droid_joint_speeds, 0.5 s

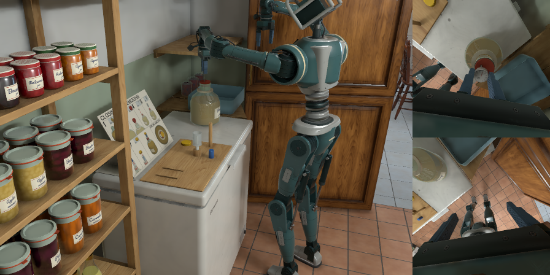R joints 124 34 -92 98 -59 102 -112, 399 -120 444, 0 0 -100, 0 -100 0, 110. L joints 102 26 -94 64 99 -96 95, 579 182 307, 0 0 -100, 84 -54 -1, 30. Torso joints 502. Base. Camera -842 1729 817, 62 -68 -40, -74 -67 0

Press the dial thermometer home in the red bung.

[0.00, 0.00, 0.00, 0.01, 0.00, -0.01, 0.00, 0.00, -0.13, 0.03, -0.03, 0.07, -0.07, 0.14, 0.03, 0.82, 0.003, 0.000, 0.000, 0.000]
